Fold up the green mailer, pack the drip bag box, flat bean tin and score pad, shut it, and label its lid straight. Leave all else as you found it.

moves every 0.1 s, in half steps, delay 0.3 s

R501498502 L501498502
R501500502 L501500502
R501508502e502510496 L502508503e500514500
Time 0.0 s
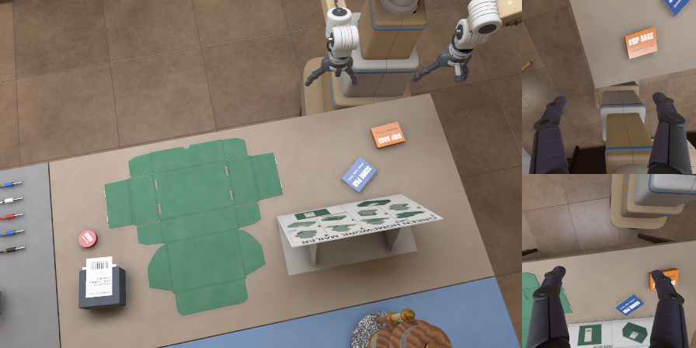C571 R556841443500600500600500502126t500426646i500574647e551801508 L637827439500600500400500498126t500575646i500426647e684734447

R502520503e505524497 L502520503e502528499
R502530503e505536497 L502532503e502538499
R501538502e505540497 L501540502e500544500
R501548502e503540498 L501548502e498550501
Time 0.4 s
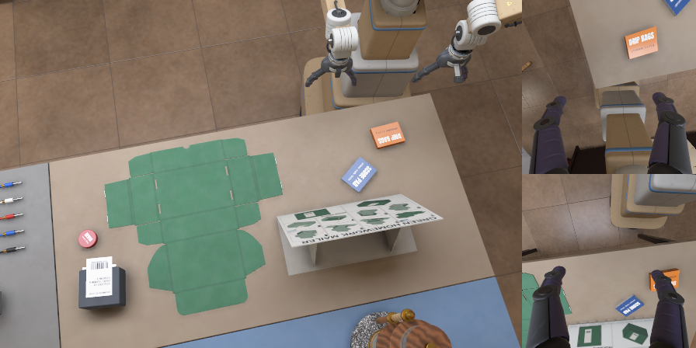C571 R556843443500600500600500502126t500426646i500574647e551801508 L637829439500600500400500498126t500575646i500426647e684735447

R501548502e502540499 L501546502e498548501
R501542502e502542496 L502542503e500546500
R501540502e502542496 L502540503e500544500
R501538502e502542496 L501540502e500544500
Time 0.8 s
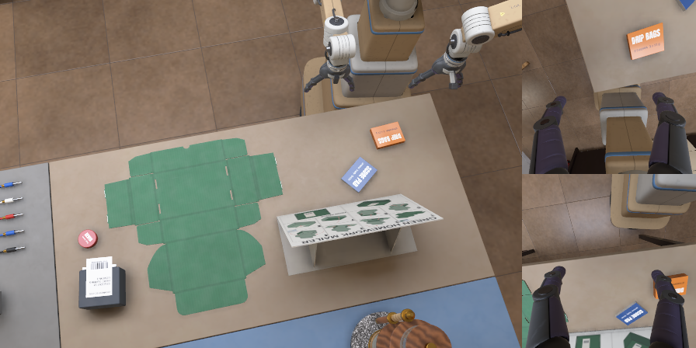C571 R556852443500600500600500502126t500426646i500574647e552810509 L637839439500600500400500498126t500575646i500426647e684745447

R501536502e502540496 L501538502e500544500
R501534502e502540496 L501536502e500542500
R501538502e501540497 L501538502e500542500
R501540502e501540497 L501538502e500542500
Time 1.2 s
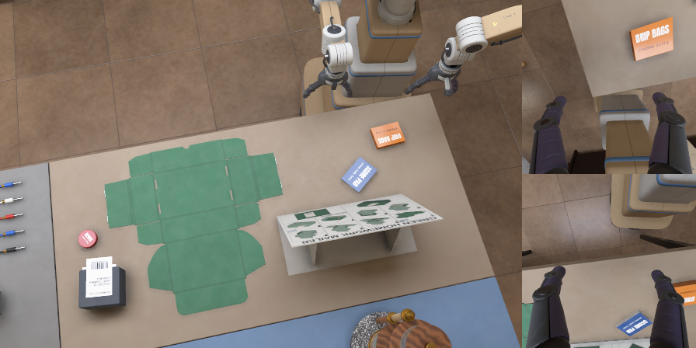C571 R556862443500600500600500502126t500426646i500574647e552819509 L637848439500600500400500498126t500575646i500426647e684755447

R499538503e501540497 L502536503e500542500
R502536503e502540496 L502536503e500542500
R502536503e502542496 L501538502e499542498
R501538502e501542495 L501538502e499544498
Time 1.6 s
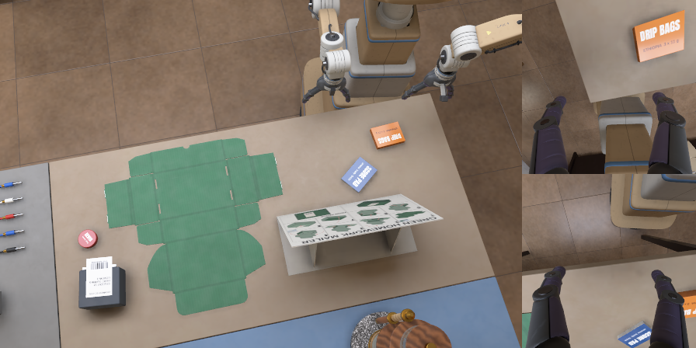C571 R556871443500600500600500502126t500426646i500574647e553828509 L637857439500600500400500498126t500575646i500426647e684764447

R500538500e501542495 L501538502e500544500
R501538502e502542496 L501540502e502544499
R501540502e502542496 L502542503e501546497
R501536502e502540496 L502536503e501542497
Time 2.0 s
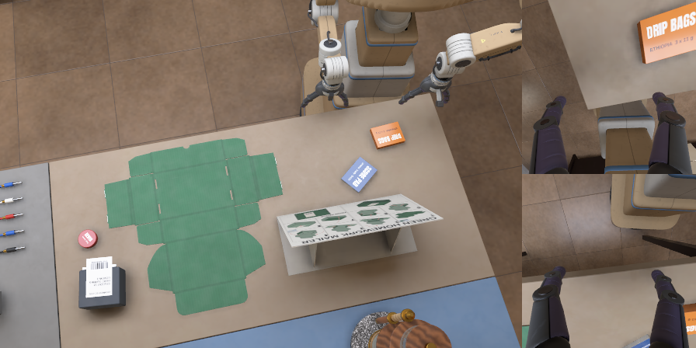C571 R556880443500600500600500502126t500426646i500574647e553839509 L637867439500600500400500498126t500575646i500426647e685775447

R504538502e498540497 L501528502e501538497
R506536503i500494503e489534497 L500518500e501528497
Ri500489506e479518500 L502506499
Ri500483508
